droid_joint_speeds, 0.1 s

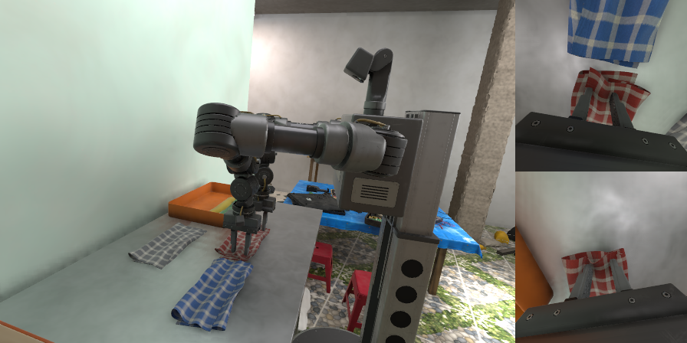R joints 93 1 -111 111 -69 -5 113, 394 -26 15, 0 0 -100, -100 7 0, 33. L joints 96 23 -118 122 -65 -9 92, 410 173 15, 0 0 -100, 100 -7 0, 33. Torso joints 674. Base. Camera 219 959 452, 19 -96 -21, -97 -21 8

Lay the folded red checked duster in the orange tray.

[0.00, -0.01, 0.00, 0.00, -0.01, 0.00, 0.01, 0.61, 0.00, -0.01, 0.00, 0.01, -0.01, -0.01, 0.02, 0.62, 0.000, 0.000, 0.000, 0.00]
